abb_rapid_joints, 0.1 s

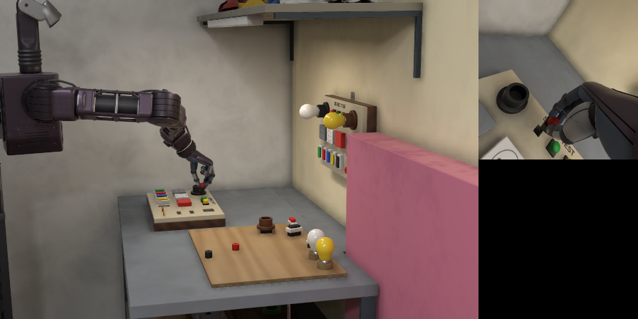R joints 88 23 -111 97 44 -63 90, 554 -19 90, 0 0 -100, 100 3 0, 9, tips 12 29 105, 20 50 105, 5 50 106, -9 36 47, -18 35 42. Torso joints 717. Base. Camera -164 -2043 564, 38 91 -18, 92 -39 -2
MoveAbsJ [87.6,23.4,-110.9,96.6,44.4,-63.0,90.5], vmax, fine, tool0;
g_MoveTo 8.6;
Set_thumb [12.4,29.0,104.6];
Set_index [19.8,50.1,105.4];
Set_middle [4.8,50.1,105.6];
Set_ring [-8.9,36.3,46.6];
Set_little [-18.4,35.1,42.3];
Set_torso [717.4];
Set_base [0.0,0.0,0.0];

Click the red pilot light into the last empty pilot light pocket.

MoveAbsJ [87.4,23.5,-110.9,96.8,43.9,-62.9,90.8], vmax, fine, tool0;
g_MoveTo 0.0;
Set_thumb [12.8,40.1,100.9];
Set_index [19.3,44.0,103.5];
Set_middle [4.7,45.1,103.4];
Set_ring [-9.1,36.5,46.3];
Set_little [-18.1,35.1,42.3];
Set_base [0.0,-0.2,0.0];
